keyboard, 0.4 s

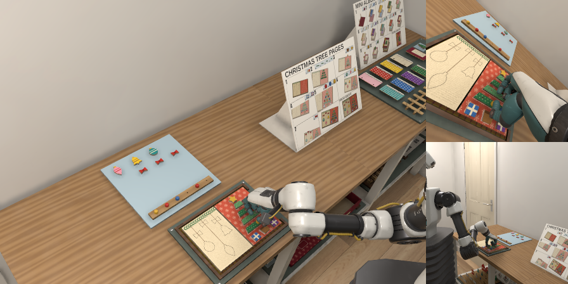R 215 979 667, 2 100 -3, -66 3 75, 7, tips 17 32 104, 17 64 108, 6 44 74, -10 40 66, -21 39 59. Base. Camera 1008, 6 71 70, 100 -9 0

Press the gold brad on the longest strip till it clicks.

> d2 f3 s1 z3 thumb 0 -1 2
